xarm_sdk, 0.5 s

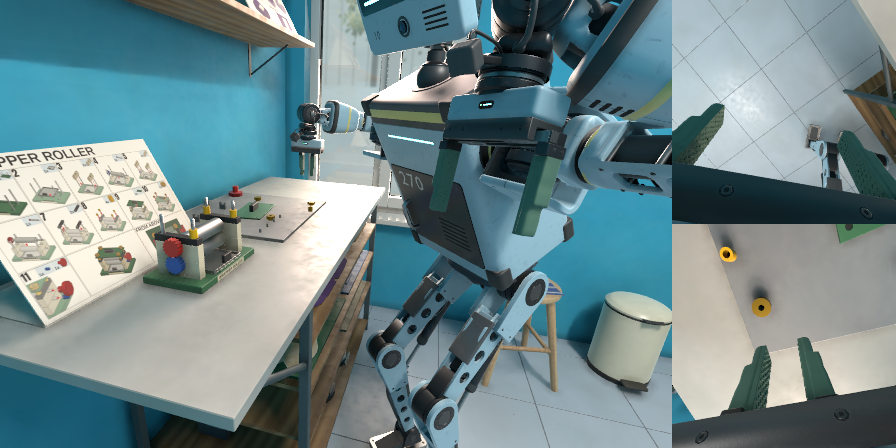R 203 -571 128, 0 -1 -100, 78 -62 1, 27. L 350 394 267, 19 8 -98, 1 -100 -8, 110. Base. Camera 643 670 370, -39 -86 -32, -91 40 4
right.set_servo_cartesian([203.1, -571.1, 128.5, 179.5, 0.4, 51.4])
right.set_gripper_position(212)
left.set_servo_cartesian([350.3, 394.4, 267.3, -175.2, -11.2, -0.2])
left.set_gripper_position(850)
base.move(0.0, 0.0, 0.0)

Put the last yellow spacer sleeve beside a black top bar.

right.set_servo_cartesian([203.6, -571.0, 128.5, 179.6, 0.3, 51.3])
left.set_servo_cartesian([350.4, 394.5, 267.5, -175.2, -11.1, -0.2])
base.move(4.4, 29.9, 0.2)
